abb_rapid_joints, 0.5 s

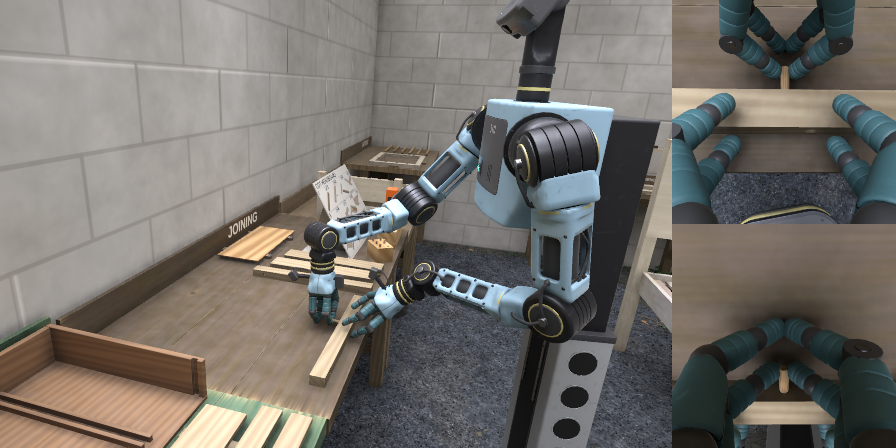R joints 34 6 -51 66 32 -88 141, 457 -48 796, -7 1 -100, -16 -99 0, 0, tips 19 -6 130, 19 7 130, -19 10 128, -19 -10 128. L joints -17 1 -47 96 -51 -48 146, 375 -33 812, 76 -13 -64, -17 -99 0, 69, tips 19 43 131, 19 -43 131, -19 -43 131, -19 43 131. Torso joints 795. Base. Camera 334 948 1376, 10 -95 -31, -99 -12 4
T_ROB_R: MoveAbsJ [33.8,5.8,-51.2,65.9,32.3,-88.0,141.2], vmax, fine, tool0;
T_ROB_R: g_MoveTo 0.0;
T_ROB_R: Set_thumb [18.7,-6.5,130.2];
T_ROB_R: Set_index [18.6,7.1,130.2];
T_ROB_R: Set_middle [-18.6,9.7,128.3];
T_ROB_R: Set_ring [-18.6,-10.3,128.4];
T_ROB_L: MoveAbsJ [-16.6,1.1,-47.5,95.7,-51.1,-47.7,145.9], vmax, fine, tool0;
T_ROB_L: g_MoveTo 69.2;
T_ROB_L: Set_thumb [18.6,42.6,130.9];
T_ROB_L: Set_index [18.6,-42.8,131.1];
T_ROB_L: Set_middle [-18.6,-43.0,131.2];
T_ROB_L: Set_ring [-18.6,42.8,131.1];
Set_torso [795.0];
Set_base [0.0,0.0,0.0];

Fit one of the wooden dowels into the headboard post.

T_ROB_R: MoveAbsJ [33.0,6.2,-51.3,67.6,32.0,-88.4,142.0], vmax, fine, tool0;
T_ROB_R: Set_thumb [18.7,-5.7,129.5];
T_ROB_R: Set_index [18.6,5.1,129.4];
T_ROB_R: Set_middle [-18.6,3.9,125.6];
T_ROB_R: Set_ring [-18.6,-4.4,125.8];
T_ROB_L: MoveAbsJ [-15.8,0.6,-47.2,95.0,-50.6,-47.7,145.5], vmax, fine, tool0;
T_ROB_L: g_MoveTo 69.5;
T_ROB_L: Set_thumb [18.6,42.8,130.9];
T_ROB_L: Set_index [18.6,-42.6,131.0];
T_ROB_L: Set_middle [-18.6,-43.5,131.0];
T_ROB_L: Set_ring [-18.6,42.6,131.0];
Set_base [0.0,-0.1,0.0];
